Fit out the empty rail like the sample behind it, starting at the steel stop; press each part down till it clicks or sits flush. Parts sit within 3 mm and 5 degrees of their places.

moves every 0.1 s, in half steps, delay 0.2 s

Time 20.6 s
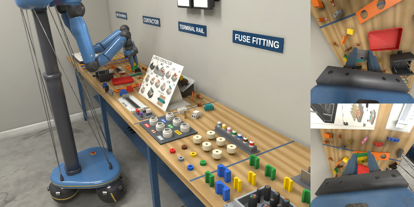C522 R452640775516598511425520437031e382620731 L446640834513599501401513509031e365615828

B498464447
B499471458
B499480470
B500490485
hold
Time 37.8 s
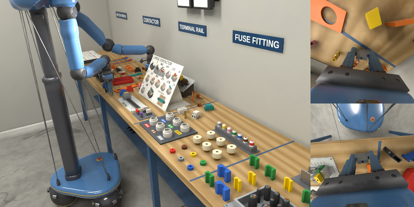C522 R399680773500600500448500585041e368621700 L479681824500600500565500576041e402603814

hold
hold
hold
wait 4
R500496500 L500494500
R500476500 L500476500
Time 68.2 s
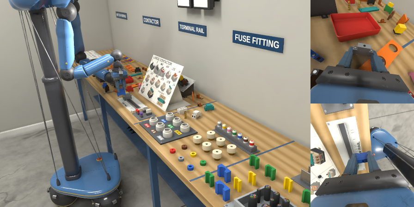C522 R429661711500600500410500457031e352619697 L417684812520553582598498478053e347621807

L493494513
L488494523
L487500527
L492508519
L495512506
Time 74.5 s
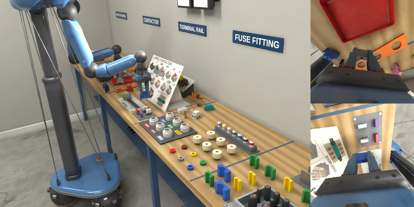C522 R467660688500600500410500457031e389618697 L415665819500600499598500479031e338620804

L509480471500466502500
L509494471500464500500
L507500473500464500500
L507500473500464500500
L507498471498464500500
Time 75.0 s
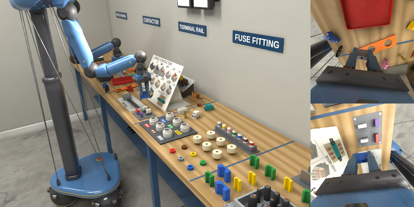C522 R467661688500600500410500457031e389618697 L417660813500600500600500508031e340620805

L505498470498464500500
L507500471500464500500
L507500471500464500500
L507500471500464500500
L507500473500464500500
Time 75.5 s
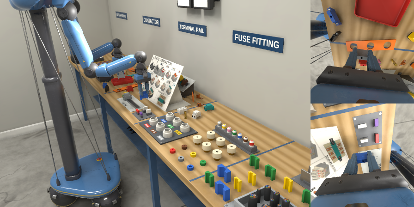C522 R467660688500600500410500457031e389618697 L419660804500600500591500542031e342620806

L507498473498464500500
L507498473498464500500
L507500471500464500500
L507500471500464500500
L507498471500464500500
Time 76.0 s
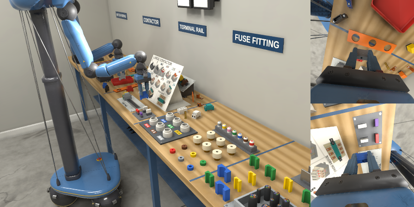C522 R467660688500600500410500457031e389618697 L421660796500600500568500573031e345621807

L507498471498464500500
L507500473498464500500
L507500473500464500500
L507498471500464500500
L507498471500464500500
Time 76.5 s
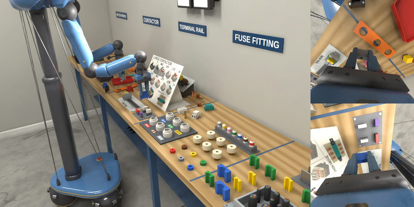C522 R467660688500600500410500457031e389618697 L423660788500600500542500591031e348621806

L507500473498464500500
L507500473498464500500
L507498473500464500500
L507498471500464500500
L507500471500464502500
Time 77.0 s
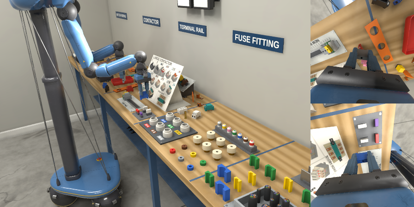C522 R467660688500600500410500457031e389618697 L425659780500600500505500600031e352621805

L507498473498464502500
L507498473498464500500
L507500471500464500500
L507498471500464500500
L507498471500464500500
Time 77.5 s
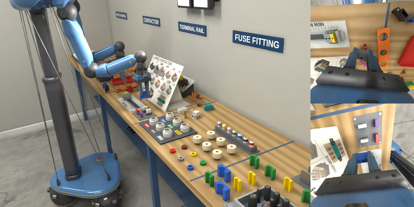C522 R467660688500600500410500457031e389618697 L427660772499600499473500596031e357620803

L507500473500464500500
L507500473500464500500
L507500471500464500500
L507498471498464500500
L507498473498464500500
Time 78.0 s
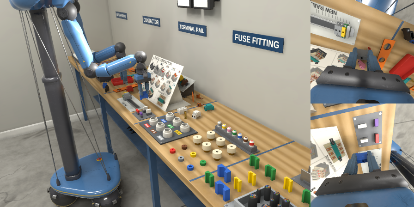C522 R467660688500600500410500457031e389618697 L429660763500600500439500579031e361620800

L507498473500464500500
L507498471500464500500
L507500471500464500500
L507500471500464500500
L507498471500464500500
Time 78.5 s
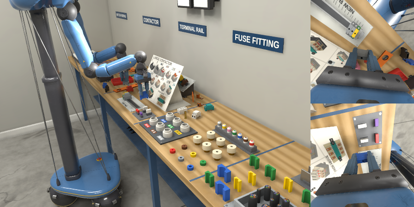C522 R467660688500600500410500457031e389618697 L431659755500600500415500553031e365619796

L507498473500464500500
L507500473500464500500
L507498473498464500500
L505498472498466500500
L507498471500466500500
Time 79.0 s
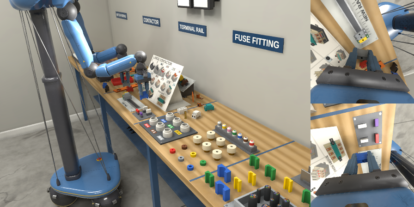C522 R467660688500600500410500457031e389618697 L433659748500600500403500524031e369617792

L507500471500464500500
L507500471500464500500
L507498473500464500500
L507498473500464500500
L507502473500464500500
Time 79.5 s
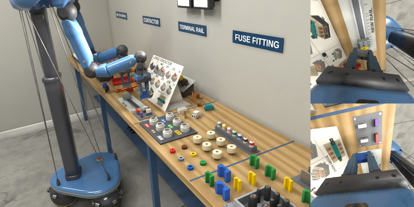C522 R467660688500600500410500457031e389618697 L436659739500600500401500486031e373615787

L505520472500466500500
L506538477500470500500
L503548486500482500500
L500544496
L498526500
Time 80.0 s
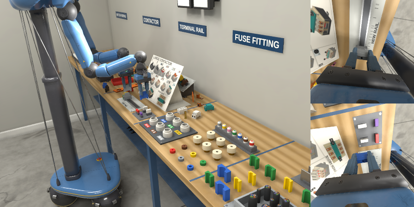C522 R467660688500600500410500457031e389618697 L437665733499600500409500459031e376613783

hold
L500500500
hold
hold
hold
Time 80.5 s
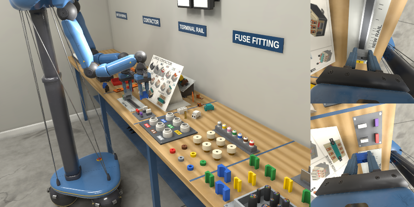C522 R467660688500600500410500457031e389618697 L437670733500600500409500459031e376614784

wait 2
L497514506
L497530510502500500500
L497534510
L497530506502500500500
L498524504
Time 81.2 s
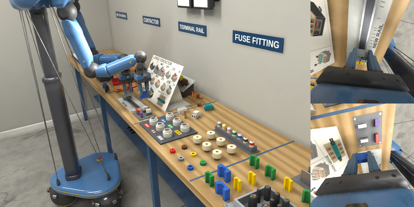C522 R467660688500600500410500457031e389618697 L437675734499600501409500459031e375614784

L500518500
L500516500
L500518500
L500524500
L500528500
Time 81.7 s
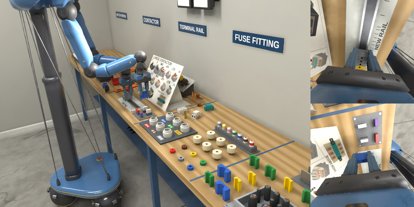C522 R467660688500600500410500457031e389618697 L437679735499600502409500458031e376613784

L500516500
L500502500
L500500498
hold
hold
